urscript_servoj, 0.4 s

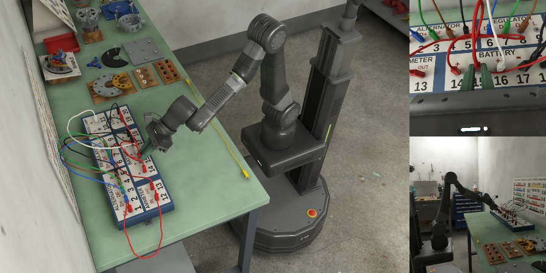R joints -14 25 94 -32 19 40, 663 49 73, 71 -1 -70, -1 -100 0, 11. Torso joints 275. Base. Camera 826 958 1146, -27 -62 -74, -91 42 -1
servoj([-0.2366, 0.4314, 1.6420, -0.5587, 0.3353, 0.7064])
rq_move(230)
set_torso([0.275])
set_base([0.000, 0.000, 0.0000])

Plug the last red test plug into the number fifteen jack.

servoj([-0.2317, 0.4565, 1.6615, -0.6129, 0.3015, 0.7613])
rq_move(255)
set_base([0.000, 0.000, 0.0001])
